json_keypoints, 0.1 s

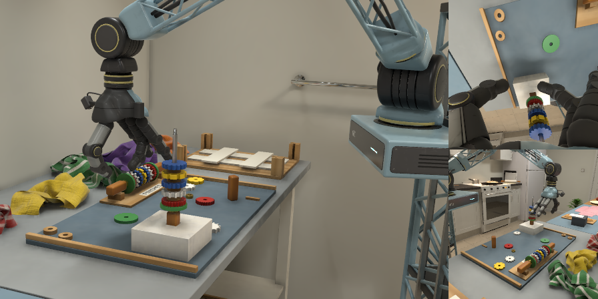R 730 212 948, -1 -1 -100, -54 -84 1, 54, tips 0 -39 162, 30 124 158, 0 38 165, -30 124 157. Camera 495 1294 1243, 1 -98 -22, -100 -2 4
{"arm": {"points": [730.8, 212.8, 1068.3, 749.7, 242.4, 947.8, 709.7, 180.6, 948.9], "thumb": [0.0, -39.2, 162.3], "index": [30.3, 123.9, 157.5], "middle": [0.0, 37.6, 164.5], "ring": [-30.3, 124.3, 157.4]}}

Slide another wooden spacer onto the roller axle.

{"arm": {"points": [775.3, 208.2, 1037.9, 800.0, 235.5, 917.8, 750.5, 180.7, 917.9], "thumb": [0.0, -39.2, 162.4], "index": [30.3, 123.8, 157.7], "middle": [0.0, 37.6, 164.6], "ring": [-30.3, 123.8, 157.8]}}
